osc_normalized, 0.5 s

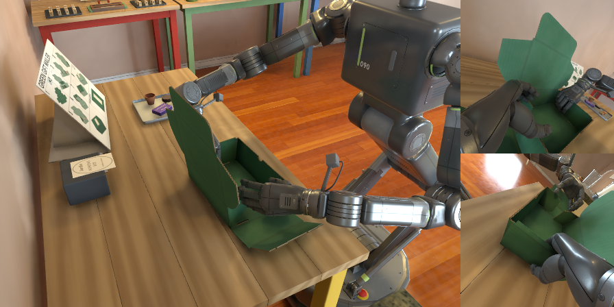R 534 -143 798, 0 0 -100, -12 99 0, 6, tips 15 37 123, 21 57 124, 4 58 123, -12 58 122, -27 59 109. L 498 84 882, -2 -92 -40, -97 11 -21, 67, tips 18 -6 125, 21 -87 125, 4 -88 125, -12 -89 122, -27 -90 109. Base. Camera 855 657 1463, -35 -73 -59, -90 44 -1

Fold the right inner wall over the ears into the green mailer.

[-0.003, 0.000, -0.007, 0.000, 0.000, 0.000, 0.99, 0.000, 0.000, 0.000, 0.000, 0.000, 0.000, 0.000, 0.006, 0.004, 0.000, -0.008, -0.002, 0.002, -0.007, 0.000, -0.076, -0.085, 0.153, 0.444, 0.202, 0.090, -0.41, 0.000, 0.000, 0.000, 0.000, 0.000, 0.000, 0.000, 0.000, 0.000, 0.004, 0.007, 0.003, 0.000, 0.000, 0.000, 0.000, 0.000, 0.000]
